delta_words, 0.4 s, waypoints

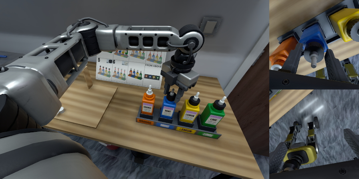R 331 27 5, 0 100 0, 80 0 -60, 110. L 142 317 318, -1 100 0, 57 1 -82, 44. Base. Head 37 42. Camera 471, 0 67 74, 100 0 0

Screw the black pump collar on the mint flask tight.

R right 0 L right 0 ccw 51 B499500500 E499499
